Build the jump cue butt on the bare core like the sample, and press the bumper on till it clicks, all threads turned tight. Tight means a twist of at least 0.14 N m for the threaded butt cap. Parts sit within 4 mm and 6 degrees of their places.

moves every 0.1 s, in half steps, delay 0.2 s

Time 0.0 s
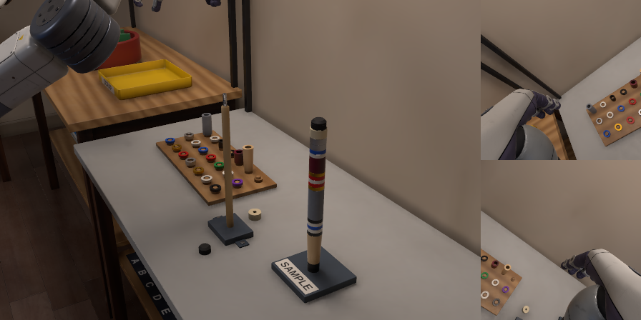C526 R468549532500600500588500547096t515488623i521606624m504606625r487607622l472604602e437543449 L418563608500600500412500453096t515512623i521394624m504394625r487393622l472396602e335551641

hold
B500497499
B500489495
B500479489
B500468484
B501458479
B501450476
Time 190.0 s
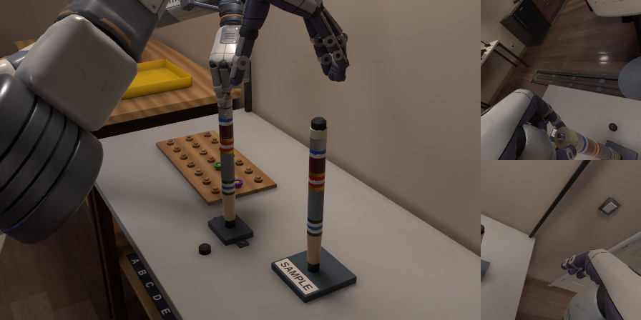C526 R509549411500600500598500519096t515488623i521606624m504606625r487607622l472604602e455543341 L488592508501600500538500592012t517471624i515434626m506455563r490458556l478459551e426565551

L502500501501532504500
hold
hold
hold
L502500500500500500500
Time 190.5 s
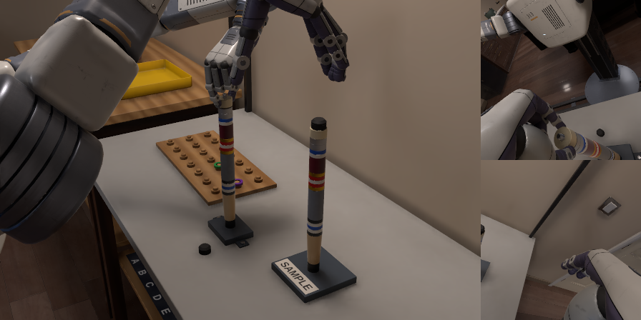C526 R509549411500600500598500519096t515488623i521606624m504606625r487607622l472604602e455543341 L488592509500600500566500575012t515471624i515434626m506455563r490458556l478459551e432564544

hold
hold
hold
L502500501500486502500t499490497i502515496
L502500501500470502500t499497499i500504499
L502500501500440502500t500501500i500499500
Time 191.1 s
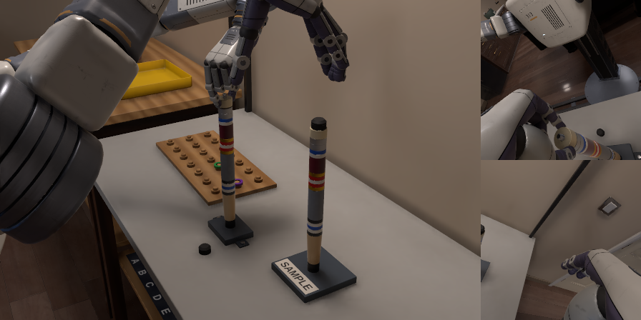C526 R509549411500600500598500519096t515488623i521606624m504606625r487607622l472604602e455543341 L488592508501600500566500576012t515471624i516434626m506455563r490458556l478459551e432565545

L502502501500414500500t501503500i500497500e441502557
L502502501500400500500t500505500i500494500m500500501r500500501
L500500502498396500500t500508500i500494499m500501505r500502503l501502503e421492558
L500500500498396500500t500505500m500500506r500502506l500502505
L498500499498398500500i500499499m500500506r500501504l500501504
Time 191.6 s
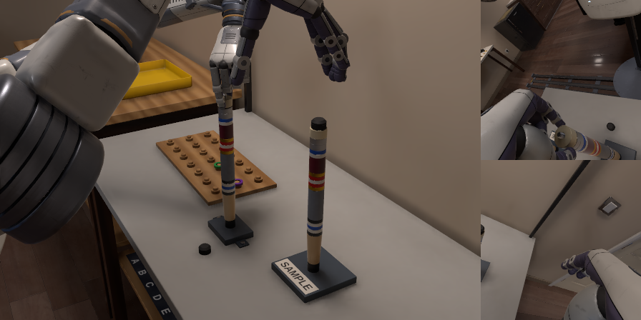C526 R510549411500600500598500519096t515488623i521606624m504606625r487607622l472604602e455543341 L488592509501600501507499600019t515475624i516428626m506455563r490458556l478459551e417564558

L498500499498396500500i500502500m500500506r500500503l500500502e428486533
L500498500496398501500m500501505r500500502l501500502
L500500500498400499500
L500500498500400498500m500500502r500500502l500500502e467462500
L500500498500398500500r500500502l500500502
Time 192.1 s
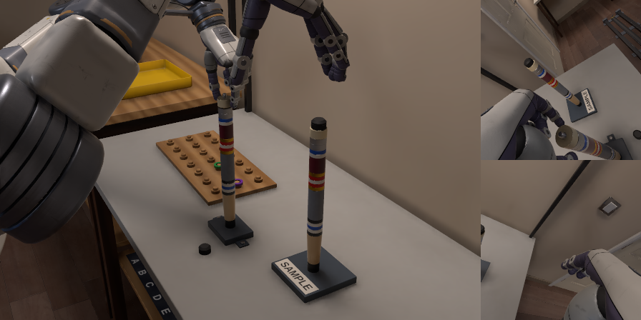C526 R509549411500600500598500519096t515488623i521606624m504606625r487607622l472604602e455543341 L488592509500600500425499566023t515479624i516427626m506457573r490459562l479460556e401560565

L500498498498398500500
L500500500498398500500r500500502
L502500500500396500500l500500501e535440455
L502500500500398500500
L500500500502398500500
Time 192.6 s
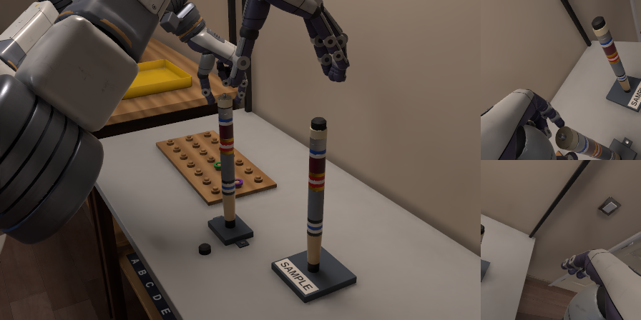C526 R509549411500600500598500519096t515488623i521606624m504606625r487607622l472604602e455543341 L487592509500600499402500481023t515479624i516427626m506456574r490460565l478461559e402548559

L500500500500398502500r500500501e561448428
L500500500500402502500
L500500498500422502500
L500502498500448502500
L500502500500474500500
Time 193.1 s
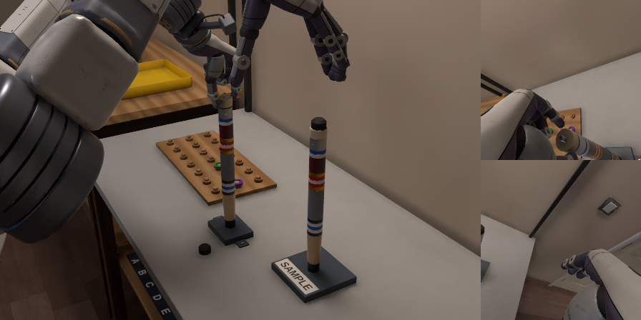C526 R510549411500600500598500519096t515488623i521606624m504606625r487607622l472604602e455543341 L488592509501600500452500412023t515479624i516427626m506456574r490460566l478461559e416537543

hold
hold
L500500500500500502500
hold
hold
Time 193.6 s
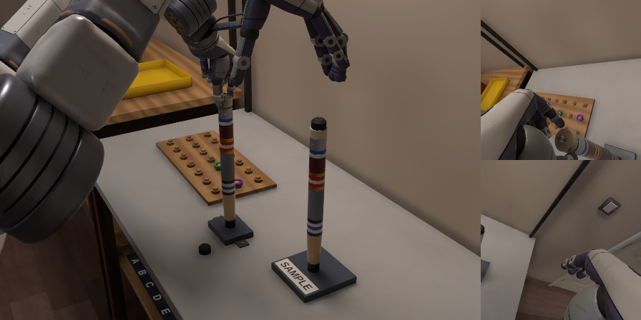C526 R509549411500600500598500519096t515488623i521606624m504606625r487607622l472604602e455543341 L487592509501600500468500405023t515479624i516427626m506456574r490460566l478461559e418536541

L500500500500504500500t500489500i500512500
L500500500500510500500
L500498500500518500500t499489500i500513500e486498510
L500500502500528500500t500498499i500503498r500500499
L500500502500554500500t500492497i501509496m500500498r500500497l501500498
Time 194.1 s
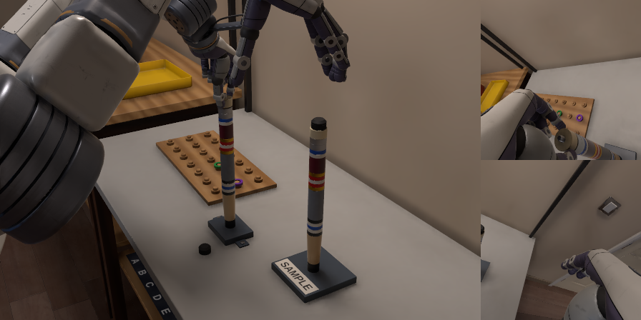C526 R510549411500600500598500519096t515488623i521606624m504606625r487607622l472604602e455543341 L488592509500600500463500407014t515475625i515435626m506456574r490460566l478461559e417536542

L500502502500578500500t500486495i502513494m500500497
L499500502500590500500t500488497i502510497r500500497l501500497e443536565
L498498500500594500500t500486497i502511497m500500497r500500497
L498498500500596500500t499485496i502512496m500500497l500500498
L500500502498594499500t498485496i502514495m500500497r500500497l500500498e453554554
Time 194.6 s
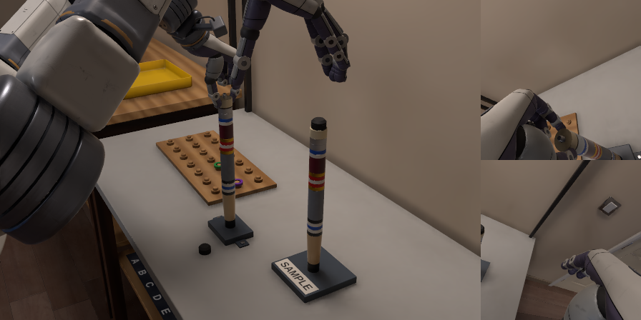C526 R510550411500600500598500519096t515488623i521606624m504606625r487607622l472604602e455543341 L488592509499600501417500444013t517474624i515436625m506456571r490460563l479461557e406544555

L500500502498594499500i502515495m500500497l500499498
L500498502500594500500m500500497r499500497l500499498
L501498504500596500500
L501498504498590500500t497486496m500500497r500499497l500499498e503538514
L501498504498570499500
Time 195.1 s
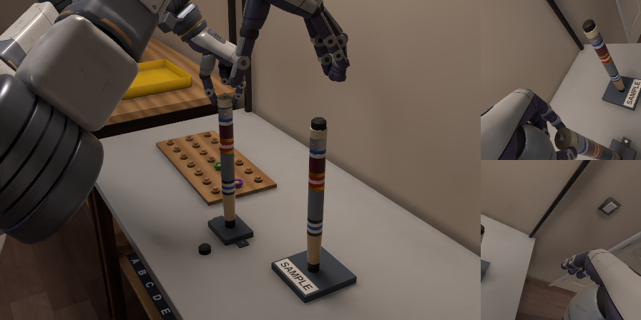C526 R510549411500600500598500519096t515488623i521606624m504606625r487607622l472604602e455543341 L488592508499600501403499525012t517473624i515436625m507456567r490460559l479460554e399557565

L501498504498548499500
L501498504498536500500m500499498r499499499l500499499
L501498504498532500500
L501498504500532500500
L501498504500534500500t496487496r500499499e519500492
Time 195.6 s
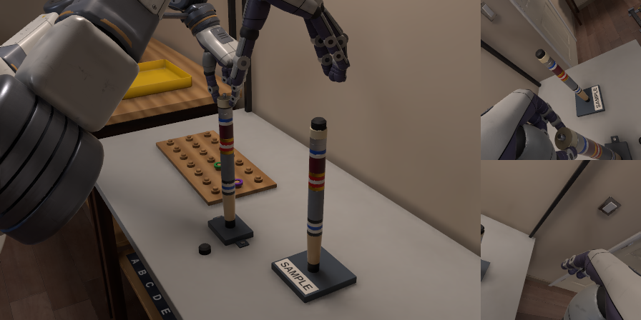C526 R510549411500600500598500519096t515488623i521606624m504606625r487607622l472604602e455543341 L488592508500600500428500570013t517473624i515435625m507455563r490458557l478458552e402562565

L501498504500534502500
L501498504500532500500
L501498504500532500500
L501498504500532500500
L503500503500534502500
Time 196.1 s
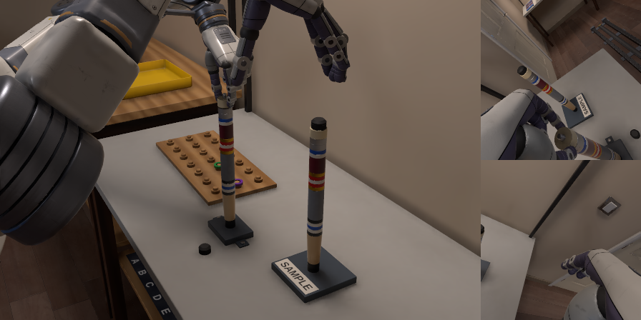C526 R510550411500600500598500519096t515488623i521606624m504606625r487607622l472604602e455543341 L488592508501600500452500588012t517472624i515435625m507455563r490457556l478458551e407563563

L503498503500534502500t495488497i503517495r500499500
L500498502500534502500
L500500502499532502500
L500500502499524502500
L500500502500516500500t493489496e512494491
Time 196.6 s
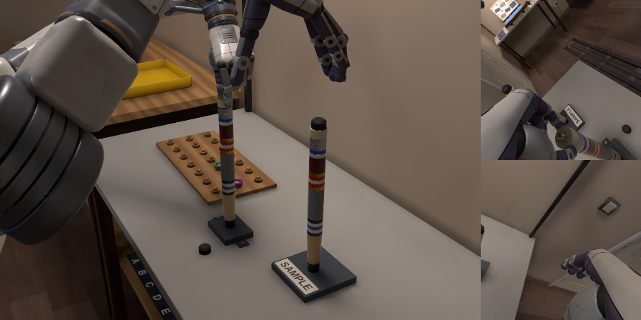C526 R510550411500600500598500519096t515488623i521606624m504606625r487607622l472604602e455543341 L488592508501600500479500598012t518471624i515434625m507455563r490457556l478458551e414565560

L500500502500514500500
L500498502500512500500
L500500502500512502500
L499500502500512502500
L498500500500512502500
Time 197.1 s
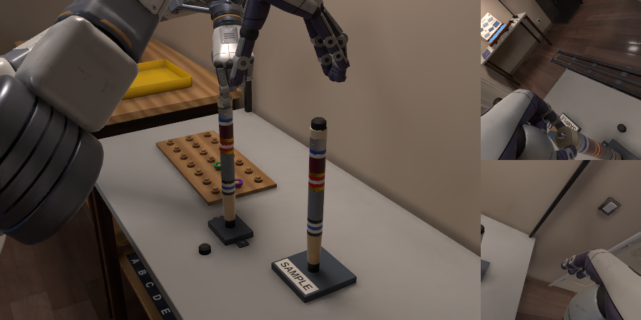C526 R510550411500600500598500519096t515488623i521606624m504606625r487607622l472604602e455543341 L488592509501600500493500600012t518471623i515434625m507455563r490457556l478458551e416564559

L498500500500512502500
L500500502500498500500t492489496
hold
L499500502
hold
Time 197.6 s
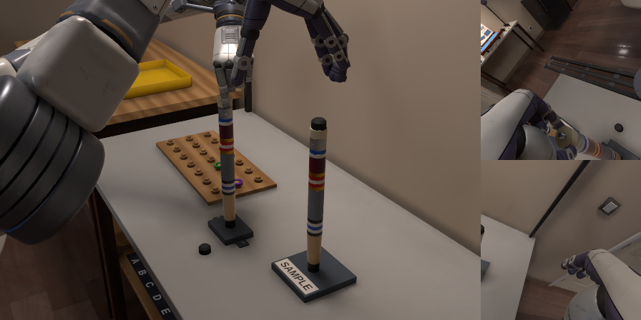C526 R510550411500600500598500519096t515488623i521606624m504606625r487607622l472604602e455543341 L488592509501600500497500600012t517471623i515434625m507455563r490457556l478458551e417565558

hold
L500498502t494491498i503514496
L500496502t497497499i501506499
L500486502t500501500i500499500
L498476500500498500500t500503500i500497500
L498470500500486500500t501505500i500496500
